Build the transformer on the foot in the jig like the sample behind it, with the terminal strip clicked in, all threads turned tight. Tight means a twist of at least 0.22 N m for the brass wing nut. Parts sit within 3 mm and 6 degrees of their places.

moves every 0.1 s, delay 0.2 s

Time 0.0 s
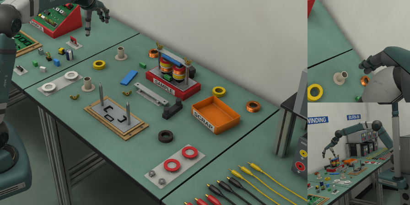C538 R443728657500600500545500589096t515488623i521606624m504606625e394664551

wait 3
Re500496501
R500501500e501493501
Re501491501
Re501490501
Re501489502
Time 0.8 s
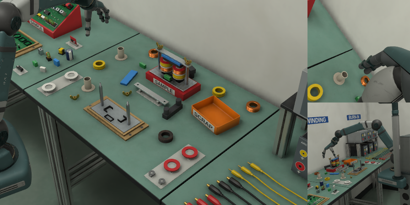C538 R443728657500600500545500589096t515488623i521606624m504606625e394661551

Re501487502
Re501486503
Re502484503
Re502484504
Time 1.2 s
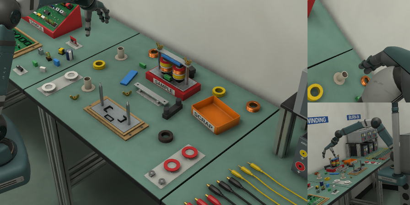C538 R443728657500600500545500589096t515488623i521606624m504606625e394656552

Re502483504
Re503483505
Re503482505
Re503482505
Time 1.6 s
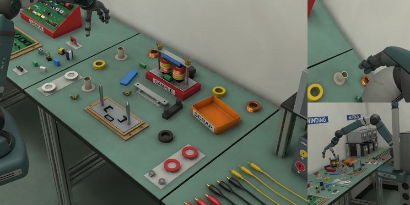C538 R443728657500600500545500589096t515488623i521606624m504606625e395649554

Re503483506
Re503484506
Re503484506
Re503484506
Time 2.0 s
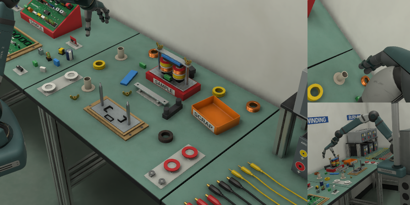C538 R443728657500600500545500589096t515488623i521606624m504606625e397642557

Re504485507
Re504485507
Re504485507
Re504485507
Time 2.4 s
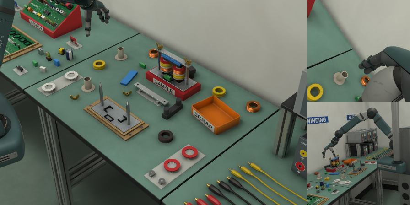C538 R443728657500600500545500589096t515488623i521606624m504606625e398635559

Re504485507
Re504486508
Re504486508
Re504487507
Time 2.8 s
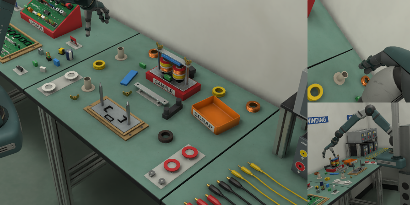C538 R443728657500600500545500589096t515488623i521606624m504606625e400628563

Re503490506
Re502492504
R500499500e502494503
Re501495502
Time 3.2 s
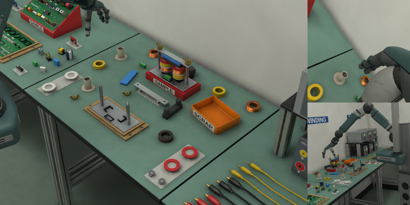C538 R443728657500600500545500589096t515488623i521606624m504606625e401624565

hold
Re501497501
hold
hold
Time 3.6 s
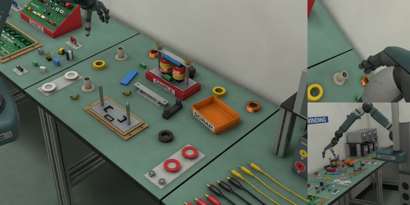C538 R443728657500600500545500589096t515488623i521606624m504606625e401623566

hold
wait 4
Re501497502
R500500499e502494504
Re503494505
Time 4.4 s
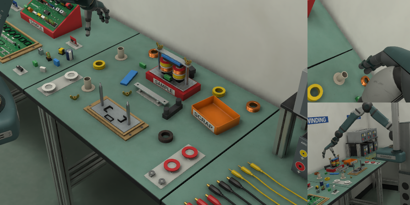C538 R443728657500600500545500589096t515488623i521606624m504606625e402622567

R500501500e503494505
Re503493506
Re503492506
Re504492507
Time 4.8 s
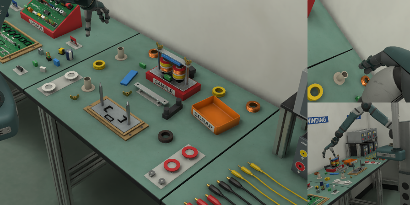C538 R443728657500600500545500589096t515488623i521606624m504606625e403619569

Re504491507
Re504490508
Re505490508
Re505490509
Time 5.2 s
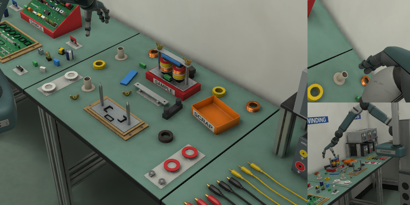C538 R443728657500600500545500589096t515488623i521606624m504606625e404615572

Re505490509
Re505491509
Re505491509
Re505491509
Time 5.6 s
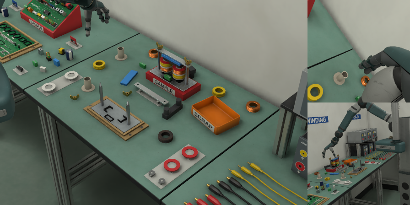C538 R443728657500600500545500589096t515488623i521606624m504606625e406611576

Re505492509
Re505492508
Re504493508
Re504493508
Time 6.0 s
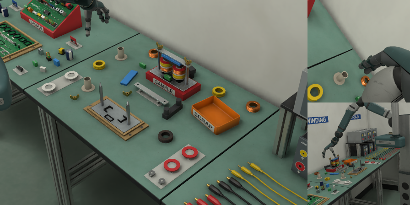C538 R443728657500600500545500589096t515488623i521606624m504606625e408607580

Re504493508
Re504493508
Re504494507
Re503495506
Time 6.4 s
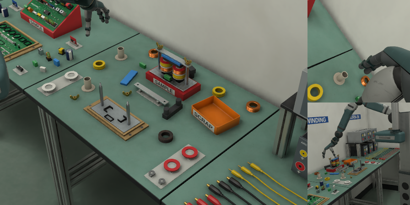C538 R443728657500600500545500589096t515488623i521606624m504606625e410604583

Re503495505
Re503496504
R500499500e502496504
Re502497503
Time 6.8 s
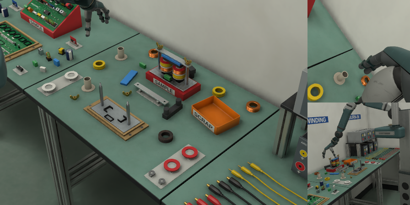C538 R443728657500600500545500589096t515488623i521606624m504606625e411602586

hold
Re501498501
hold
R501498500
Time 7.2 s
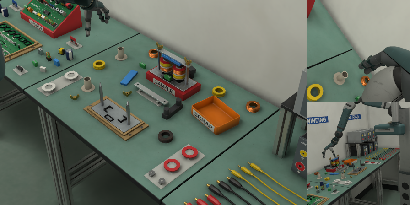C538 R443728657500600500545500589096t515488623i521606624m504606625e412601587

hold
hold
hold
B505500498
B516500492
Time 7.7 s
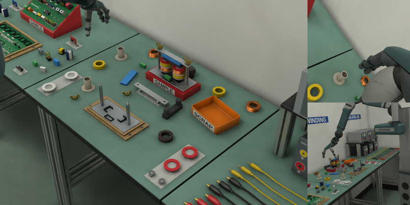C538 R443728657500600500545500589096t515488623i521606624m504606625e412601587

B531500484
B545499477
R503502501 B554499472
R502501500 B557498472
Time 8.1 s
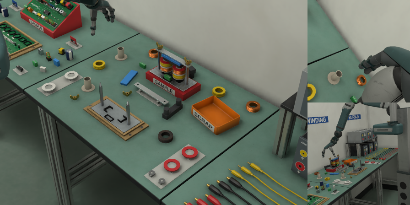C538 R454727659500600500547500588096t515488623i521606624m504606625e425601590

B554499474
B546499478
B534499483
R498498500 B519500490
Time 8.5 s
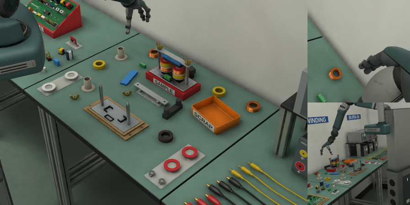C538 R488728662500600500554500584096t515488623i521606624m504606625e452601595

R497498499 B507500503
B502500517
B503500535
R500500501 B507500550
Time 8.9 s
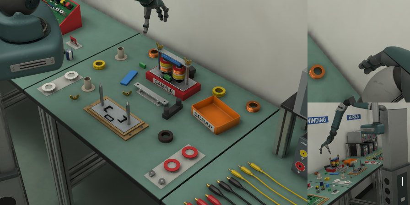C538 R497728663500600500556500583096t515488623i521606624m504606625e457601597

B509500561
R500500501 B510500567
B510500566
B509500561
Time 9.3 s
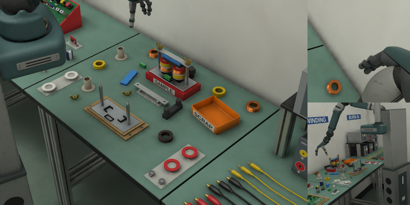C538 R477728678500600500542500591096t515488623i521606624m504606625e446601608

B507500550
B505500535
R500500499 B502500516
R502500499
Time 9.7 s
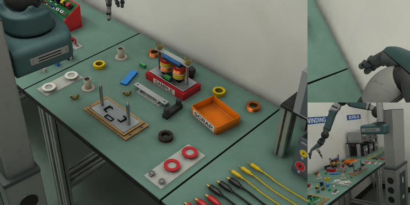C538 R454728690500600500527500596096t515488623i521606624m504606625e436601615

hold
hold
R499500500
hold
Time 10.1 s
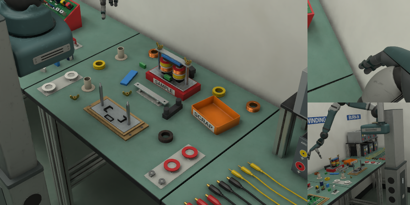C538 R452728691500600500525500597096t515488623i521606624m504606625e436601615

hold
hold
Ri499500500m500496500
Ri497500500m500476497
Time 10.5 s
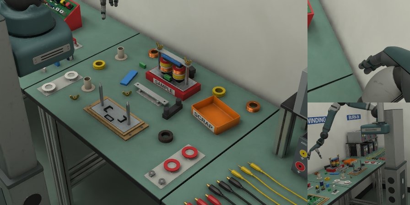C538 R452728691500600500525500597096t515488623i521606624m504606625e436601615

Ri496500500m501449480
Ri495500500m502444456
Rm502463456
Rm501486471
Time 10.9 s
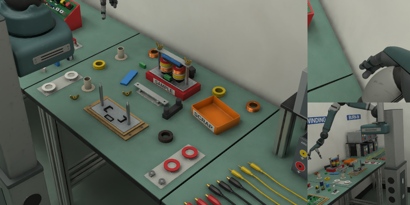C538 R452728691500600500525500597084t515488623i518605624m505569616e436601615

hold
Rm500499494
hold
hold
